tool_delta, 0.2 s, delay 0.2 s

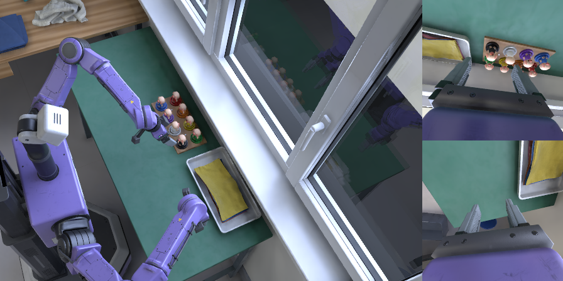R 109 1538 527, 12 99 7, 87 -14 47, 56. L -10 1517 895, 42 88 23, -47 0 88, 89. Base. Camera 2410, 9 86 50, 99 -11 0

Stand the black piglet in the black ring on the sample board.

R500500500500500500538 L517501449500516500505 B500500500
